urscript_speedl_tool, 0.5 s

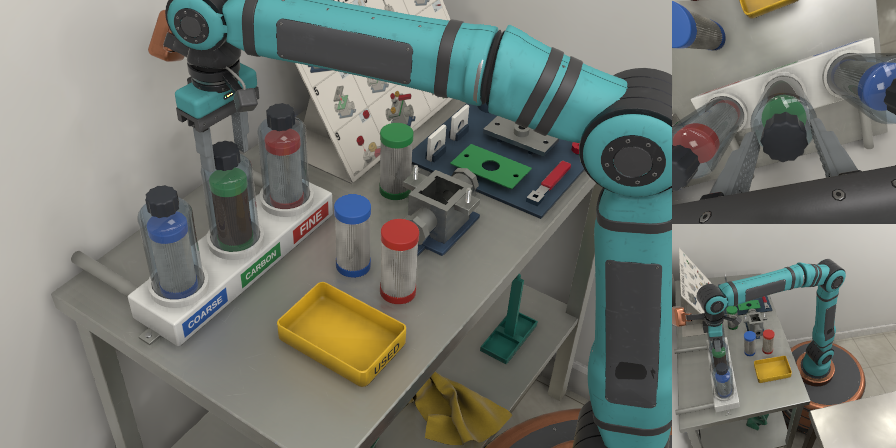R -177 743 1013, -1 100 0, -67 -1 -74, 54. Camera 1815, -1 66 75, 100 2 0

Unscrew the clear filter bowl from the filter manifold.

speedl(in_tool([0.000, 0.000, 0.000, 0.00, 0.00, 2.06]), a=5)
rq_move(131)
